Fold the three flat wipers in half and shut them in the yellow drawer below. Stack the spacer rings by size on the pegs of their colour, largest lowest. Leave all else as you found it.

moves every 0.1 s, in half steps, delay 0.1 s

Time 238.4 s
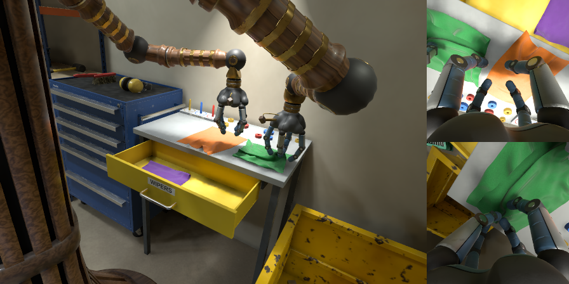C524 R578607478499600501553500585000t500498678i540500682m500517675r461500682e565519375 L527596505504600496419500442050t500535679i542500679m500465679r457500679e422526530

Ri496500497r503500498 L501500498t500498499i603500479m500502499r397500478
R497496501502500501500 L507502497t500492497i595500480m500511496r405500480
R497496501502500504500 L513504494502500501500t500497500i567500472m500503500r433500472
R498498499502500504500 L517506492t500496499i519500487m500506498r481500487
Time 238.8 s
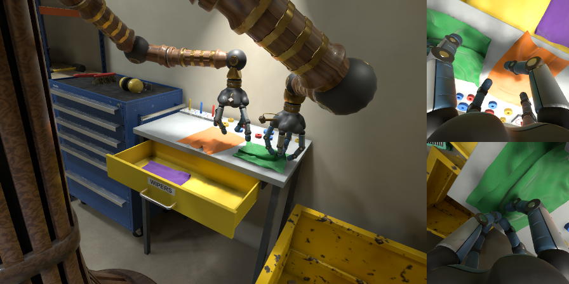C524 R578607478498600501553500585000t500498678i535500679m500517675r465500679e565519375 L528596504504600496419500442043t500531678i625500673m500469678r375500673e423526530

R498498499504500505500 L521508490502500501500t500503502i506500495m500497502r493500494
R498496499504500505500 L521508490502500501500t500498499i503500497m500503499r498500499
R497496498502500504500 L521506490502500501500t500501501i503500497m500497502r498500498
R497498498502500504500 L520508492m500498501
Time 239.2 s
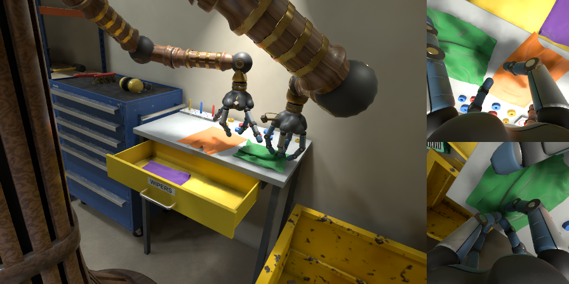C524 R578607478495600504553500585000t500499677i535500679m500518675r465500679e565520374 L533598503502600497419500442039t500530678i644500659m500471678r355500658e429525528

R498498499504500505500 L517510492503500499500
R498498499504500505500 L517512492
R498498499502500504500 L514512493502500501500
R498498499502500504500 L512514493
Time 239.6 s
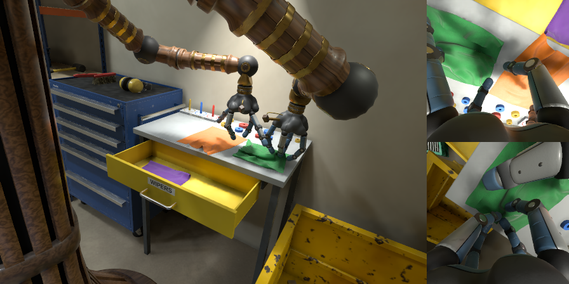C524 R578607478491599506553500585000t500499677i535500679m500518675r465500679e565521372 L538600501501600498419500442040t500530679i646500657m500470679r354500657e434525525

R497496501504500505500 L508518496
R497496501504500505500 L505522496
R498496499502500504500 L505522496e513500492
R498498499502500504500e501496506 L507522497
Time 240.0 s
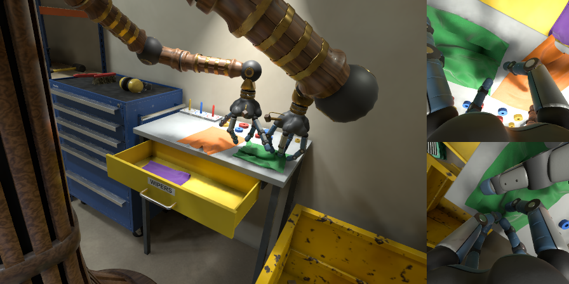C524 R578607478487599508553500585000t500499677i535500679m500518675r465500679e564522371 L540605500500600498419499442041t500530679i646500657m500470679r354500657e438525522

R497498501504500505500 L506522499
R498496499504500505500 L503522495
R497496498502500504500 L502518497
L501512498
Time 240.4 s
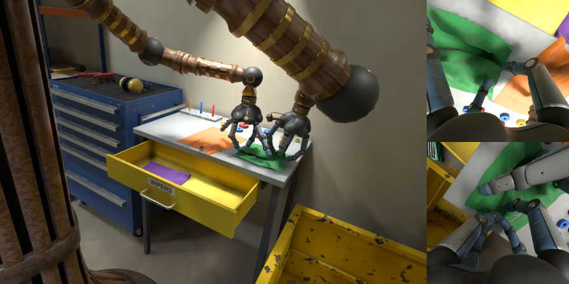C524 R578607478484598511553500585000t500499677i535500679m500518675r465500679e564522370 L542610499500600498419499442041t500530679i646500657m500470679r354500657e440526520

R496498499502500501500 L500506500
hold
R498498499500500500500 L497498501
hold
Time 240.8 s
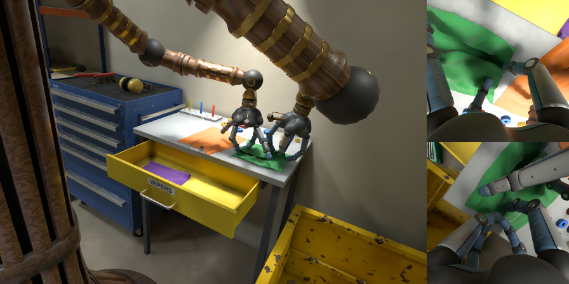C524 R578607478483598512553499585000t500499677i535500679m500518675r465500679e564522370 L543612499501600498419500442041t500530679i646500657m500470679r354500657e440526519

R497498501
hold
hold
hold
hold
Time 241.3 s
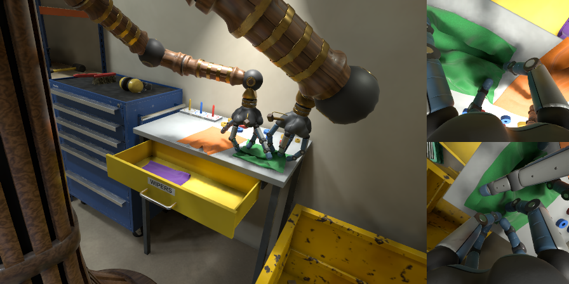C524 R578607478483598511553500585000t500499677i535500679m500518675r465500679e564522370 L543612499501600499419500442041t500530679i646500657m500470679r354500657e440526519

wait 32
L501500498
L506500499
L507500497
L507500497
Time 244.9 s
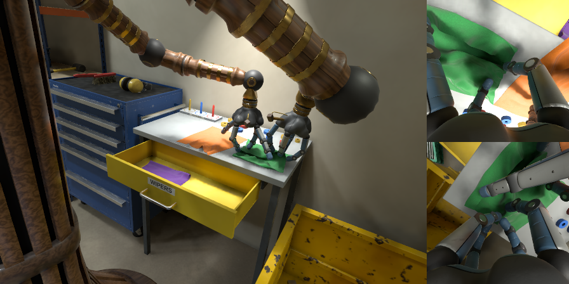C524 R578607478483598511553500585000t500499677i535500679m500518675r465500679e564522370 L544613499501600498419500442041t500530679i646500657m500470679r354500657e441526519

hold
L498498499
hold
L497498501
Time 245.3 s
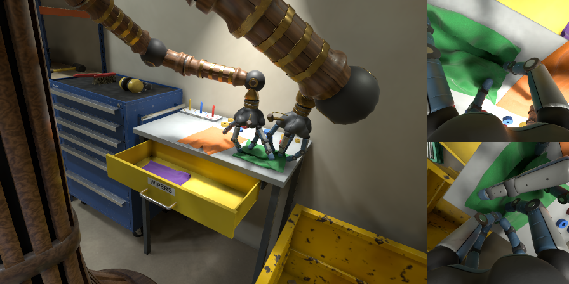C524 R578607478483598511553500585000t500499677i535500679m500518675r465500679e564522370 L545613498501600499419500442041t500530679i646500657m500470679r354500657e442526518

hold
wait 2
L496500499
L496502499
L497502501
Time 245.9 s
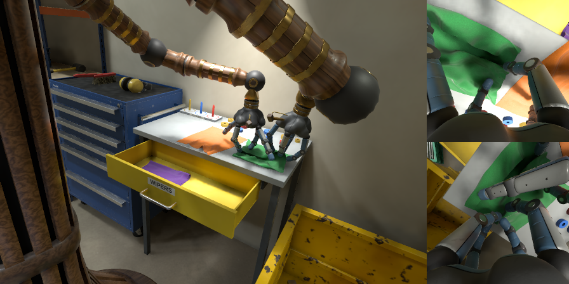C524 R578607478483598511553500585000t500499677i535500679m500518675r465500679e564522370 L545613499501600499419500442041t500530679i646500657m500470679r354500657e442526518

L498502499
L498502499
hold
L496502499
